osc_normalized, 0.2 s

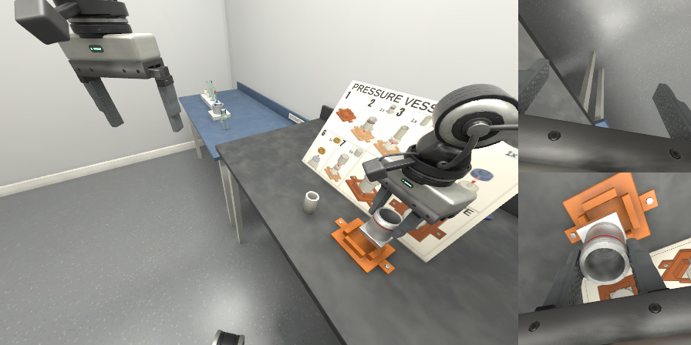R 360 -202 105, 0 -1 -100, 90 44 0, 45. L 380 260 266, 0 0 -100, 0 100 0, 110. Base. Camera 124 14 395, 75 12 -65, 16 -99 0

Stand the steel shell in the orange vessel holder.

[0.019, 0.030, -0.014, 0.000, 0.000, 0.000, 0.37, 0.000, 0.000, 0.000, 0.000, 0.000, 0.000, -1.00, 0.000, 0.000, 0.000]
